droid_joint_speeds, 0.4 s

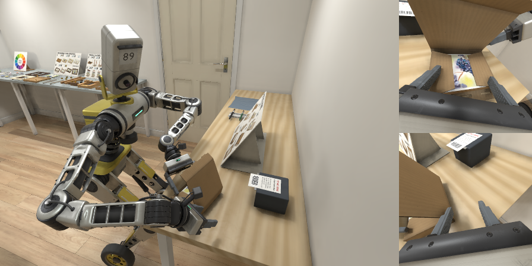R joints 22 72 -13 92 -71 63 -49, 494 -373 56, 51 58 -64, 76 -66 0, 59. L joints 88 -7 -104 100 -158 61 89, 406 -232 43, 63 -60 -50, -69 -72 0, 110. Torso joints 258. Base. Camera 553 -823 606, -16 86 -48, 98 18 0

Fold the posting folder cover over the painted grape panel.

[-0.40, 0.37, 0.10, 0.57, -0.02, -0.56, 0.92, 0.46, 0.00, 0.00, 0.00, 0.00, 0.00, 0.00, 0.00, 0.00, 0.000, 0.000, 0.000, 0.000]
